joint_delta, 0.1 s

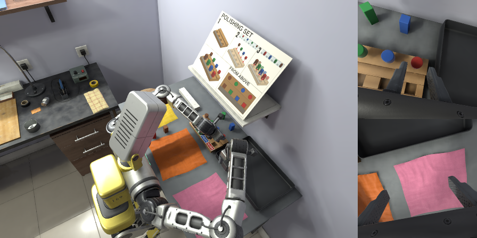R joints 132 48 -109 101 -61 98 -130, 408 -225 968, 0 0 -100, 0 -100 0, 110. L joints 101 15 -95 93 -116 81 -98, 544 4 870, 60 0 -80, 1 -100 0, 38. Torso joints 237. Base. Camera 11 -500 1881, 30 55 -78, 88 -48 -1

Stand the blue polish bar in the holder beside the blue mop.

L501505502491504495486500 B500500500
